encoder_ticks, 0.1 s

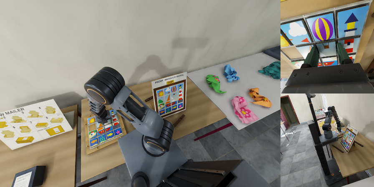R joints -36 38 119 0 24 42, 374 229 40, 0 0 -100, -9 -100 0, 54. Torso joints 584. Base. Camera 5 131 753, 53 -29 -80, -48 -88 0
1638,2479,3397,2048,2316,2520,54,584,0,0,2048

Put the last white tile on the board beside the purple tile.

1638,2479,3397,2048,2316,2520,63,584,0,0,2048
